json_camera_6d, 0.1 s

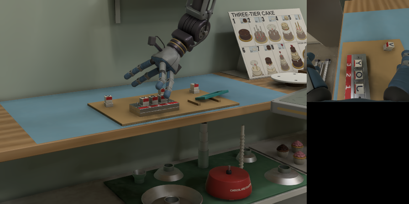R -32 -39 1306, -62 76 -18, -48 -19 86, 126, tips 18 -101 127, 18 102 129, -18 102 129, -18 -102 129. Base. Camera 379, -1 -97 -26
{"arm": {"position": [-0.032, -0.039, 1.306], "rotation": [-0.618, -0.621, -0.481, -0.478, -0.188, 0.858], "gripper": 0.126, "thumb": [0.018, -0.101, 0.127], "index": [0.018, 0.102, 0.129], "middle": [-0.018, 0.102, 0.129], "ring": [-0.018, -0.102, 0.129]}, "base": [0.000, 0.000, 0.000]}

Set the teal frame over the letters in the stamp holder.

{"arm": {"position": [-0.014, -0.060, 1.317], "rotation": [-0.707, -0.593, -0.386, -0.406, -0.107, 0.908], "gripper": 0.126, "thumb": [0.018, -0.093, 0.133], "index": [0.018, 0.094, 0.134], "middle": [-0.018, 0.094, 0.134], "ring": [-0.018, -0.094, 0.134]}, "base": [0.000, 0.000, 0.000]}
